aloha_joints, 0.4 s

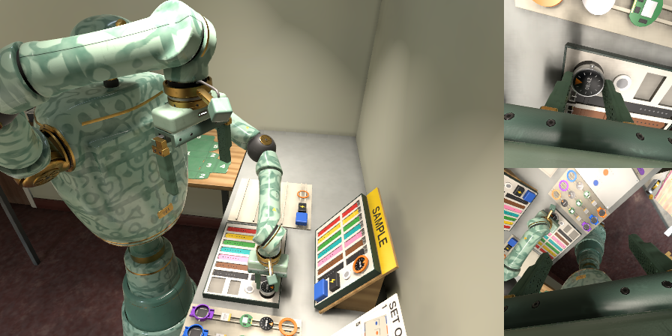R joints 142 22 -117 73 -89 122 -173, 463 -158 583, 3 0 -100, -10 -99 0, 110. L joints 68 11 -98 66 96 -82 17, 476 59 50, 0 0 -100, -91 -40 0, 43. Torso joints 473. Base. Camera 790 -491 885, -46 70 -55, 83 55 -1
[1.181, 0.196, -1.711, 1.144, 1.669, -1.424, 0.288, 0.40, 2.476, 0.388, -2.044, 1.274, -1.555, 2.126, -3.014, 1.00, 0.473, 0.000, 0.000, 0.000]

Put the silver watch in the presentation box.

[1.161, 0.183, -1.711, 1.108, 1.654, -1.405, 0.255, 0.31, 2.476, 0.388, -2.044, 1.274, -1.555, 2.125, -3.014, 1.00, 0.473, 0.000, 0.000, 0.000]
